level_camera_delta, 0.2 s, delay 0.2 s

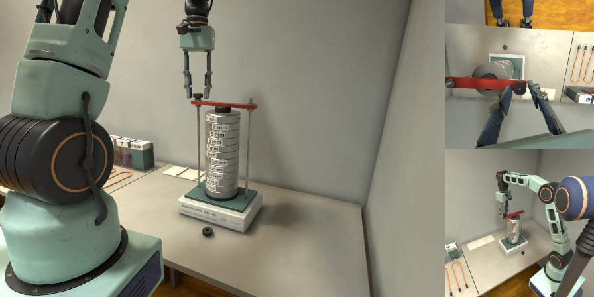R -76 64 780, 0 100 0, -99 0 13, 43. Base. Camera 465, 0 31 95, 100 -2 0

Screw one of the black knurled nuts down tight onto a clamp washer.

R500500500500402500500
